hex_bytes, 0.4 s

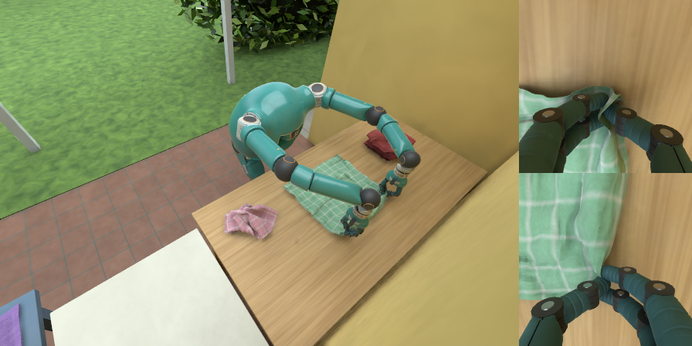R 389 915 467, 1 100 0, 65 -1 -76, 0, tips 0 -3 144, 12 4 147, -12 -3 145. L 633 947 685, 0 100 0, 62 -1 -78, 0, tips 0 7 145, 12 -5 146, -12 -5 146. Base. Camera 1763, 2 76 65, 100 -2 0

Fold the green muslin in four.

800800800800800800FFE800800800800800800800800800800800800800800800FFF800800800800800800800800800800800800
